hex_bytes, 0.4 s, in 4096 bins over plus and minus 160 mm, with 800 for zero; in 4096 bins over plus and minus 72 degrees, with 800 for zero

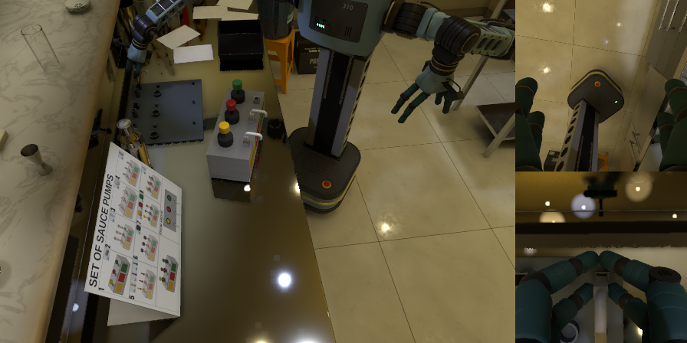R -517 906 1197, -47 88 -6, -12 0 99, 0, tips 18 -9 129, 19 6 128, -19 13 131, -19 -13 131. L 440 662 712, 0 100 0, -96 0 -27, 112, tips 19 66 131, 19 -66 131, -19 -66 131, -19 66 131. Base. Camera 1000, 0 80 60, 100 0 0

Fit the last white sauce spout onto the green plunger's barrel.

82A7FC7A4800800800EF48007C482280087F835800876832800786832800800800800800800000800800800800800800800800800800800800800800800
